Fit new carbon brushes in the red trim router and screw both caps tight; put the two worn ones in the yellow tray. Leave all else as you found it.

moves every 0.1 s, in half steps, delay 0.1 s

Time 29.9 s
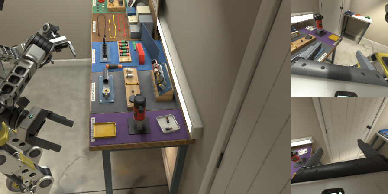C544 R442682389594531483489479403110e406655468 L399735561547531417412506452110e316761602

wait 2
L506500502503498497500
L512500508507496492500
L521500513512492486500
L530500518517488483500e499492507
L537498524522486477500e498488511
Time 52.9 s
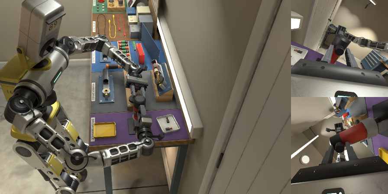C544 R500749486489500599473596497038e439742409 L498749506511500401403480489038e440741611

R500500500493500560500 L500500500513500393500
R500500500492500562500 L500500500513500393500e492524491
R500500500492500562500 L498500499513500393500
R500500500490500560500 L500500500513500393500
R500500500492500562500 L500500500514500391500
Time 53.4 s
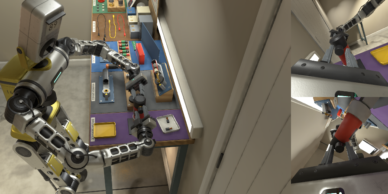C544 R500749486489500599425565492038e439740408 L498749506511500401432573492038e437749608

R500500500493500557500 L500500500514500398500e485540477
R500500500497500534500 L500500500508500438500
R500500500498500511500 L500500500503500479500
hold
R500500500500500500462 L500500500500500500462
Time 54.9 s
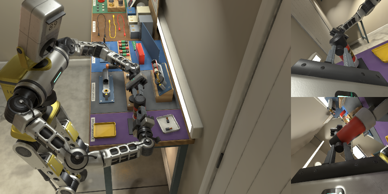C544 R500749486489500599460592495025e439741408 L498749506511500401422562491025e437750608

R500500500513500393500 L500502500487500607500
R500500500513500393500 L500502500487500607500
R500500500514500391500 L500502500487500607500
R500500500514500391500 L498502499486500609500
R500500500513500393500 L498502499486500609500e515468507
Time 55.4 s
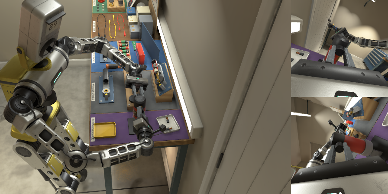C544 R500750486489500599557582506025e437746411 L498749507511500401406466490025e440743610

R500500500513500393500 L498502499487500607500
R500500500514498391500 L498502499487500607500
R500498500514500391500 L498502499487500610500
R500498500514500391500 L498502499487500610500
R500498500513500393500 L498500499487500607500
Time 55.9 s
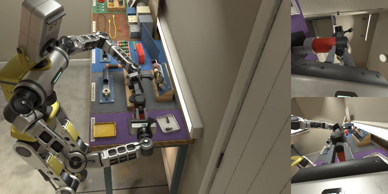C544 R500750486489500599599495511025e436751414 L498749507512500401480402498025e443736612

R500498500513500393500 L498500499487500607500
R500498500514500391500 L498500499487500607500
R500500500514500391500 L498500499487500607500
R500500500514500398500 L498500499488500600500
R500500500508500436500 L498500499491500563500
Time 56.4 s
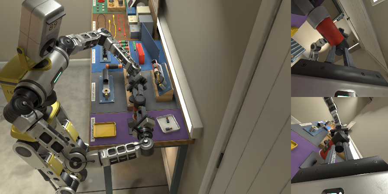C544 R500750486489500599548413505025e436754418 L498749507512500401572431508025e445730612

L498500499496500523500
hold
R499500502500500500500
hold
R499500502500500500513 L498500499500500500513
hold
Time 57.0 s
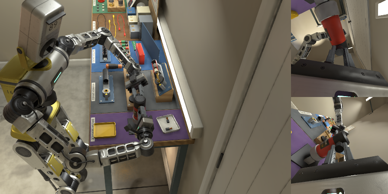C544 R500749486489500599531405503030e436755419 L498749507511500401584446510025e445729613

R500500500 L498500499500500497500
hold
R500500500499500507500 L502498501501500493500
R500500500493500544500e502490489 L500498500505500454500
R500500500488500587500 L500500500512500413500
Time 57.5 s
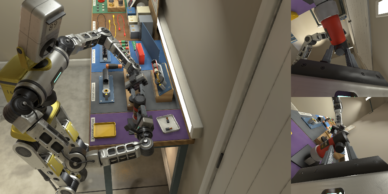C544 R500749486489500599536407504038e436755419 L498749507511500401580441509038e445729613

R501500498487500607500 L500502500515500394500
R500500500487500610500 L500500500513500390500
R500500500486500609500 L500500500513500390500e493516499
R500500500486500609500 L500500500513500390500
R500498500487500610500 L500500500513500390500
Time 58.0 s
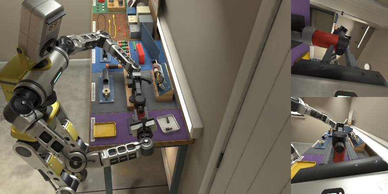C544 R500749486488500599597480511038e436752415 L498749507511500401494400499038e443734612

R500500500486500612500 L500500500513500390500
R500500500484500610500 L500500500514500391500
R501500498486500609500 L500500500514500391500
R500500500487502610500 L500500500513500390500
R500500500487502610500 L500500500513500390500e490524494
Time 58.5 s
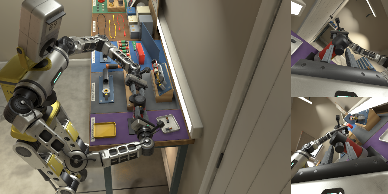C544 R500750486488500599567574508038e437748412 L498749507511500401412454490038e440740611

R498500499486500609500 L500500500513500390500
R500500500486500609500 L500500500513500390500
R501500498486500612500 L500500500514500391500
R500500500486500612500e508474488 L500500500514500391500
R500500500486500609500 L500500500513500390500
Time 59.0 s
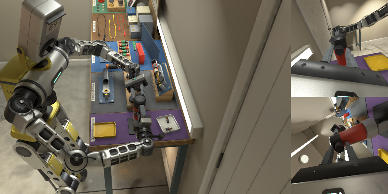C544 R500749486489500599470595497038e438744409 L498749507511500401416553491038e437748609

R500500500486500609500 L500500500513500390500e489530485
R500500500487500610500 L501500498513500390500
R500500500488500603500 L500500497512500397500e487540473
R500500500492500564500 L500500500508500436500
R500500500496500523500 L499500502504500477500
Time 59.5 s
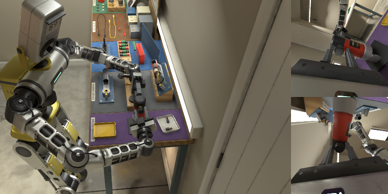C544 R500749486489500599405529489038e440738407 L498749506511499401497600499038e434757603

L500500500
R500500500500500500462 L500500500500500500462
hold
hold
hold
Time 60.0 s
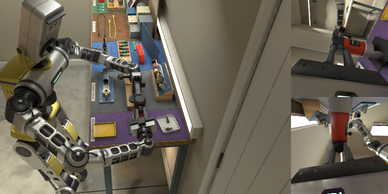C544 R500749486489500599404525489025e440737407 L498749507511500401501600500025e433758603

R500500500502500491500 L500500500498500509500
R500500500506500453500 L500500500494500547500
R500500500512500413500 L500500500488500587500
R500500500515500394500 L500500500485500606500
R500500500513500390500 L500500500487500610500
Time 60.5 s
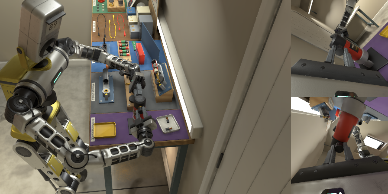C544 R500749486489500599424564492025e439739407 L498749507511500401459591495025e434756604

R500500500513500390500 L500500500487500610500
R500500500514500391500 L500502500487500610500
R500500500513500390500 L500502500487500610500
R500500500513500390500 L500502500487500610500
R500500500513500390500 L500502500487500610500
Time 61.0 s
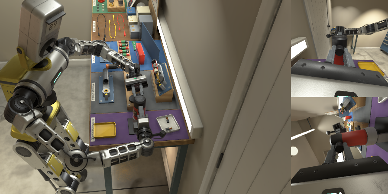C544 R500749486489500599516599502025e438745410 L498749507511500401401510489025e437748609

R500500500513500390500 L498502499487500610500
R500500500513500390500e499510507 L498502499487500610500
R500500500513500390500 L498502499487500610500
R500500500514500388500 L498502499487500610500
R500500500514500388500 L498502499487500610500e513470506
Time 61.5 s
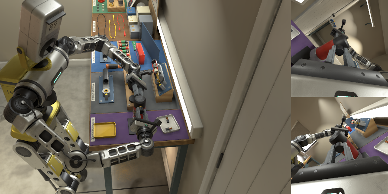C544 R500750486489500599592537511025e437749413 L498749507512500401441420493025e440741611

R500500500513500390500 L498502499487500610500
R500500500514500391500 L498500499487500610500
R500500500514500391500 L498500499487502610500
R500500500514500388500 L498500499486502609500
R500500500514500388500 L498500499486500609500
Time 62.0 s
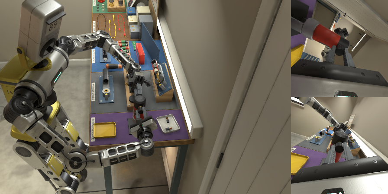C544 R500750486489500599579439509025e436753416 L498749507511500401539408505025e443734612

R500500500514500398500 L498500499488500603500
R500500500508500436500 L498500499492500564500
R500500500502500476500 L498500499496500523500
hold
hold
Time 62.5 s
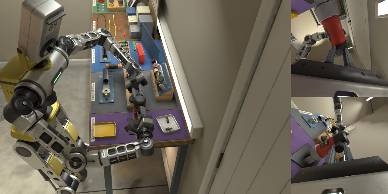C544 R500749486489500599530405504025e436755419 L498749507512500401584446510025e444731613

R500500500500500500513 L498500499501500498513
hold
hold
hold
R500500500499500507500 L502498501499500492500
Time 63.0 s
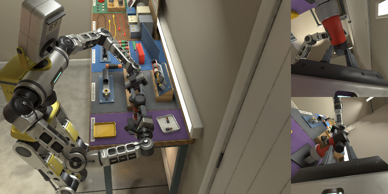C544 R500750486489500599530405504038e436755419 L498749507511500401584446509038e444730613

R500500500495500546500 L500498500505500457500
R500500500491500584500 L500500500509500418500
R500500500486500602500 L500502500512500400500e497512497
R500500500485500606500 L500500500515500397500
R500498500487500607500 L500498500513500395500
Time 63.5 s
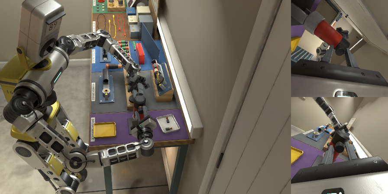C544 R500750486488500599579440509038e436753417 L498749507511500401538408504038e443733612

R500500500487500607500 L500502500512500397500
R500500500485500606500 L502502501512500397500
R500500500485500606500 L500500500513500395500
R500500500485502606500 L500500500513500395500
R500500500485502606500e503480481 L498500499514500398500
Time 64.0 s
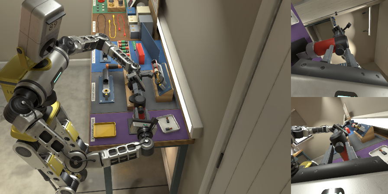C544 R500749486488500599593535511038e437750414 L498749507511500401445417494038e441738612

R498500499488500606500 L500500500514500398500
R501500498488500606500 L500498500512500397500
R500500500487500607500 L500500500512500397500
R500500500485500606500 L500500500512500397500
R500500500485500606500 L500500500513500395500e491524489
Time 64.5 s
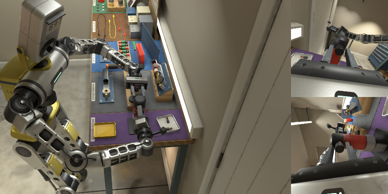C544 R500749486489500599521598503038e438745410 L498749507511500401401498489038e438745610

R500500500487500607500 L500500500513500395500
R500500500487500607500 L500500500514500398500
R500500500485500606500 L500500500514500398500
R500498500487500605500 L500500500512500397500
R500500500488500597500 L500500497511500404500
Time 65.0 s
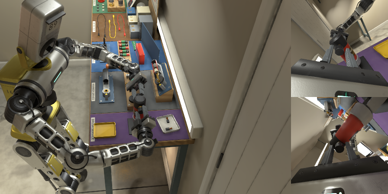C544 R500749486489500599429570492038e439741408 L498749507511500401443582494038e435753606

R500500500492500562500 L501500498507500440500
R500500500496500523500 L500500500503500479500
hold
R500500500500500500462 L500500500500500500462
Le503494505
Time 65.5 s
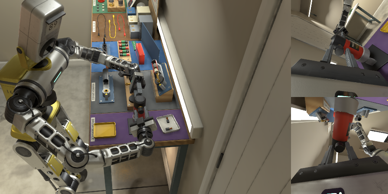C544 R500749486489500599408539490038e440738407 L498749507512500401477597497037e433758603

hold
hold
R500500500501500493500 L500500500499500507500
R500500500507500456500 L498500499495500546500
R500500500511500417500 L498500499491500584500
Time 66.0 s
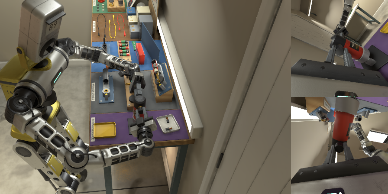C544 R500749486489500599411544490025e439738407 L498749507512500401471596496025e434757604

R500500500514500398500 L500500500486500602500
R500500500515500394500e496514507 L500500500485500606500
R500500500513500393500 L500500500487502607500
R500500500513500393500 L498500499485500606500
R500500500513500393500 L498500499487500605500
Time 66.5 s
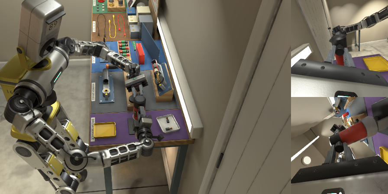C544 R500749486489500599485599498025e438743409 L498749507511500401405530489025e437749608

R500500500512500394500 L498500499487502605500
R500500500513500395500 L498500499487500607500
R500500500513500393500 L498500499487500607500e512470510
R500498500513500393500 L498500499485500606500
R500498500513500393500 L498500499487500605500
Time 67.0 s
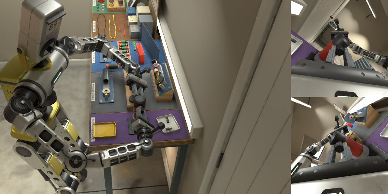C544 R500750486489500599575566509025e437748412 L498749507512500401424436491025e439742611

R500498500513500393500 L498500499487500605500
R500498500512500394500 L498500499487502607500
R500498500513500395500 L498500499487502607500
R500498500515500394500 L498500499487500605500
R500498500513500393500 L498500499487500605500e510474503
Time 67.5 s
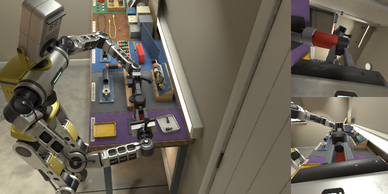C544 R500750486489500599596473511025e436752415 L498749507511500401512401501025e442736612

R500498500513500393500 L498500499485500606500
R500498500515500394500 L498500499487500607500
R498498499514500401500 L498500499489500599500
R498498499508500438500 L498500499492500562500
R497498500504500477500
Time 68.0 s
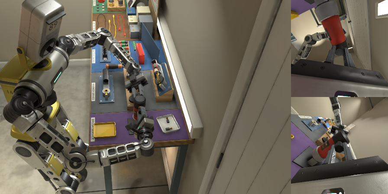C544 R501750486489500599535406504025e436755419 L498749507511500401587451510025e444730613

hold
L500500500500500500500
hold
hold
R500500500500498500513 L500500500500500500513
hold
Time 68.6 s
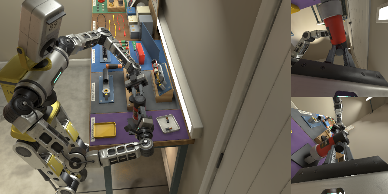C544 R500750486489500599530405503027e436755419 L498749507511500401589455510025e445730613

hold
hold
R500500500499502510500 L500500500500500494500
R500500500494502547500 L498500499505500467500
R498500499488500587500 L500500500508500438500
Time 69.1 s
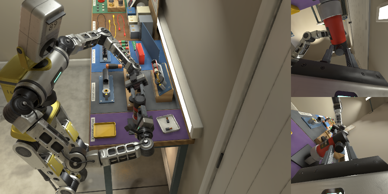C544 R500749486489500599537407504038e436755419 L498749507511500401587451510038e445730613

R500500500487500607500e503484481 L500500500510500427500
R500500500487500610500 L500500500508500426500
R500500500486500612500 L500498500508500426500
R500500500486500612500 L500500500510500424500
R500500500486500612500 L500500500510500424500
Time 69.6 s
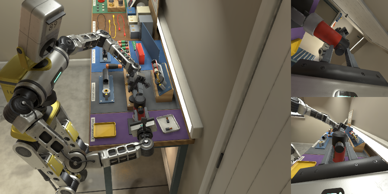C544 R500749486489500599598481511038e436752415 L498749507511500401536407504038e443733612

R500500500486500612500 L500500500508500426500
R500500500487500610500 L500500500508500426500
R500500500487500610500 L500500500510500424500e496510499
R500500500484500610500 L500500500510500424500
R501500498484500610500 L500500500510500424500
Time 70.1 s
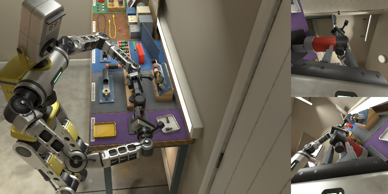C544 R500750486488500599565575508038e437748412 L498749507511500401466406496038e442737612

R500500500486500612500 L500500500508500426500
R500500500486500612500 L500500500508500426500
R500500500486500612500 L500500500510500424500
R500500500484500610500 L500500500510500424500
R500500500486500609500e503474487 L500500500508500426500
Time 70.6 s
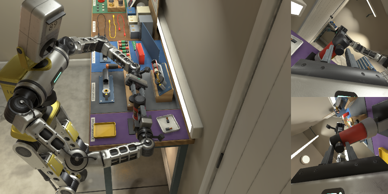C544 R500750486488500599468595496038e438743409 L498749507511500401413451490038e440742611

R500498500487500610500 L500500500508500426500
R500500500486500612500 L500500500510500424500e494514495
R500500500486500612500 L500500500510500424500
R500500500484500610500 L500500500510500424500
R500500500484500610500 L500500500508500426500
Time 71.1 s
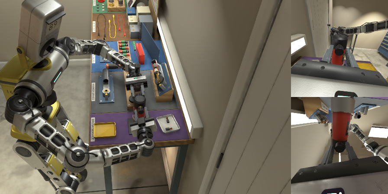C544 R500749486489500599403520489038e440737407 L498749507511500401403520489038e437747609

R500500500486500612500 L500500500508500426500
R500500500486500612500 L500500500510500424500
R500500500487500610500 L500500500510500424500
R500500500487500610500 L500500500510500424500e493518489
R498500499486500612500 L500500500508500426500
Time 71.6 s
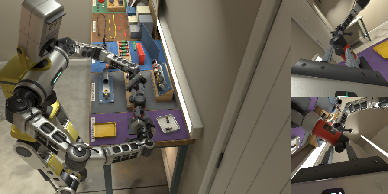C544 R500750486489500599434425492038e441732406 L498749507511500401440580493038e435753606

R500498500485500603500 L500500500509500431500
R500500500492500564500 L500500500507500456500
hold
R500500500500500503500
R500500500500500500462 L500500500500500500462
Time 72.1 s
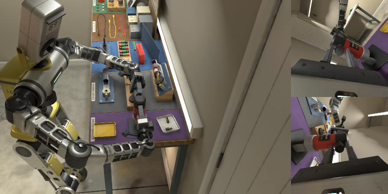C544 R500749486489500599488401498038e442728406 L498749507511500401477597497038e434757604

hold
hold
hold
R500500500501500493500 L500500500498500509500
R500500500504500456500 L500500500493500544500
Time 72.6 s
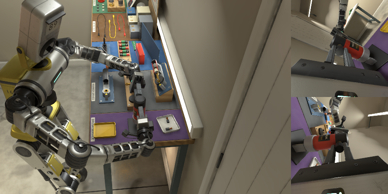C544 R500749486489500599488401498025e442728406 L498749507511500401476597497025e434757604

R500500500509500416500 L500500500489500583500
R500500500514500398500 L500500500486500602500
R500500500513500395500 L500500500487500605500
R500500500512500394500 L500500500485500606500e514464517
R500500500512500394500 L500500500485500606500
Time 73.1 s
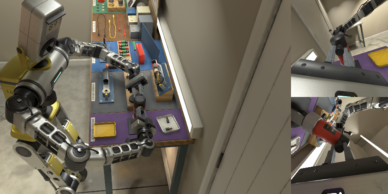C544 R500749486489500599420441491025e441732406 L498749507511500401414550490025e436751607

R500500500513500395500e496514502 L500500500487500605500
R500500500513500395500 L498500499487500605500
R500500500513500393500 L498500499487500607500
R500500500513500393500 L498500499487500607500
R500500500513500395500 L498500499487500605500
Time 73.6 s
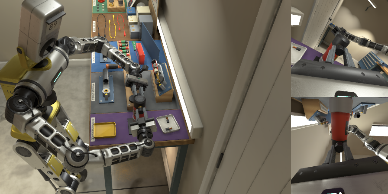C544 R500749486489500599407535489025e440737407 L498749507511500401412453490025e439743611

R500500500513500395500 L498500499487500605500
R500500500515500394500 L498500499487500605500
R500500500515500394500 L498500499487500605500
R500500500513500395500 L498500499487500605500
R501500498513500395500 L499500502485500606500
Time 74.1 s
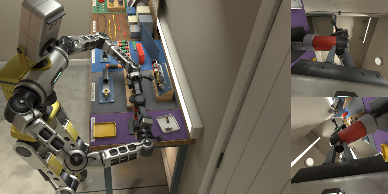C544 R500749486489500599479598497025e438743409 L498749507511500401490400499025e442737612

R501500498515500394500 L499500502485500606500
R501500496515500394500 L499500502487500605500
R500500497512498394500 L499500502487500605500
R501500498511500401500 L499500502489500599500e507476504
R500500500508500438500 L499500502492500562500
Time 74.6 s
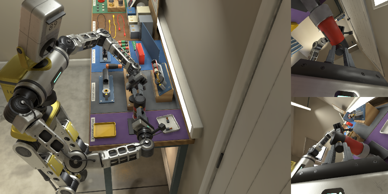C544 R500749485489501599569572507025e437748411 L498749508512500401577437509025e443732613

R500500500504500477500 L499500502497500521500
hold
hold
R501500493 L500500506
R500500484 L500500516
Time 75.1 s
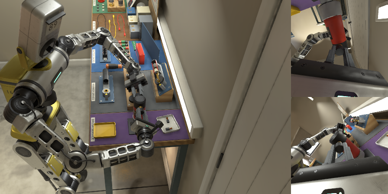C544 R501749485489500599581557509025e437749412 L498749508511500401587453510025e444730613

R504500474 L496500526
R505500470499500502500 L495500530
R500504479495500503500 L495504522505502497500
R495510490486500507500 L492510509514502493500
R491518492477502509500e495480472 L490518502523502488500
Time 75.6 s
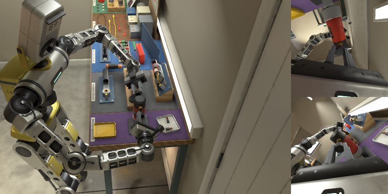C544 R501750479489503599580559507025e436748410 L497750514511503401587451508025e441727616

R489524491471502512500 L487524502530502484500
R487526491467504514500 L485526505533504483500
R487526491466504515500 L485526505534504485500
R488526490466506515500 L485526505534506485500
R488526490467506514500 L485526505534508485500
